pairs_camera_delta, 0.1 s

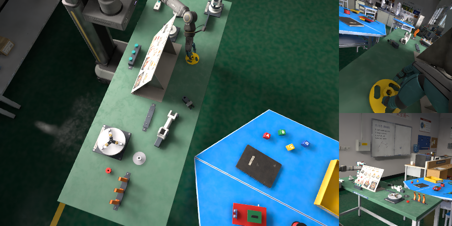R 143 -357 1353, 35 47 81, -47 84 -28, 26, tips 13 13 104, 13 66 105, 5 37 62. Base. Camera 1212, 0 -32 -95

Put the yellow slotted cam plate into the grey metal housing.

position x=-1 y=+0 z=+0 rotation rx=-0.1 ry=+0.0 rz=+0.0 grip=+1 thumb thumb_x=+0 thumb_y=+0 thumb_z=+0 middle middle_x=+0 middle_y=+0 middle_z=+0 | base forward=+0 left=+0 turn_left=+0.0
